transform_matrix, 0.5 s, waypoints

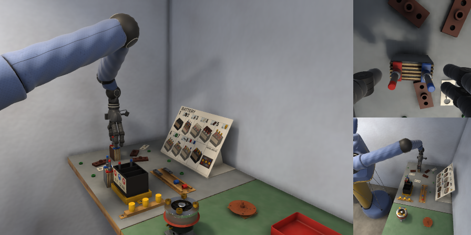R 802 79 105, -1 0 -100, -35 -94 1, 93, tips 0 -58 176, 15 57 178, -15 57 178. Base. Camera -54 -1042 558, 76 61 -23, 63 -78 1
matrix: 0.937 -0.348 -0.010 0.802 -0.348 -0.937 -0.003 0.079 -0.009 0.006 -1.000 0.105; gripper: 0.093; thumb: 0.000 -0.058 0.176; index: 0.015 0.057 0.178; middle: -0.015 0.057 0.178
base: 0.000 0.000 0.000

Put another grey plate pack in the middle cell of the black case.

matrix: 0.937 -0.349 -0.008 0.801 -0.349 -0.937 -0.002 0.078 -0.007 0.005 -1.000 0.071
